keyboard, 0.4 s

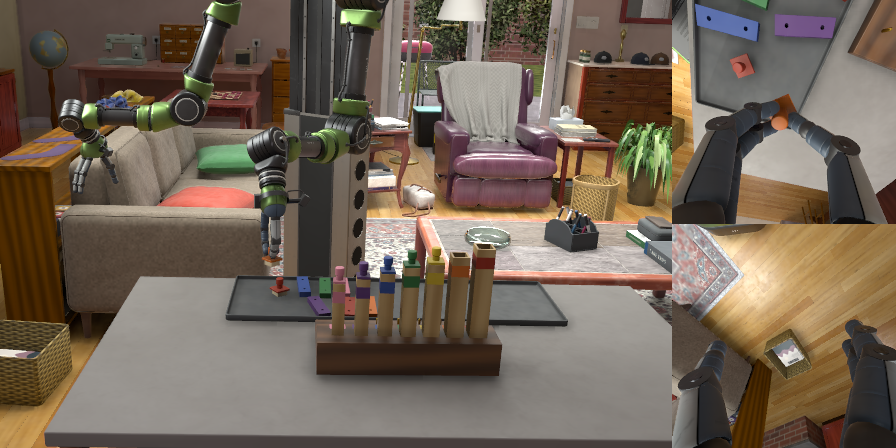R -730 608 2235, 0 100 0, -53 0 -85, 126, tips 0 -75 146, 12 74 147, -12 74 147. L -127 570 1571, -1 100 0, 26 1 -97, 7, tips 0 11 145, 12 -14 146, -12 -12 146. Base. Camera 722, 1 31 95, 100 -3 0

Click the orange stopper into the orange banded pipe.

L> d87 r50 s50 q10 x7
